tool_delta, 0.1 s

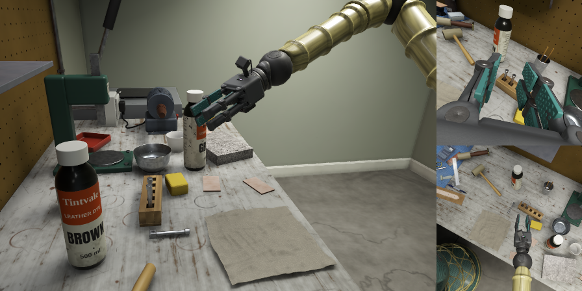R -20 205 683, -73 39 -56, -59 7 81, 36. Camera 432, 1 38 93, 100 -3 0

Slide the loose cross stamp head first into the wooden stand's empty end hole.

R489480536486489506500
